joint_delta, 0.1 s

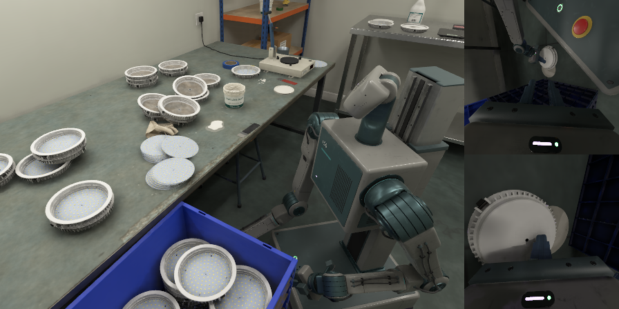R joints 8 -3 51 34 -47 9, 499 -109 49, 27 46 -85, 42 74 53, 0. L joints -36 0 137 37 -75 34, 287 120 391, 41 -58 -71, -41 58 -71, 26. Torso joints 331. Camera 607 657 1412, -15 -79 -59, -98 19 -1

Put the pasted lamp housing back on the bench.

R519493469496512499500 L501499500499498500500
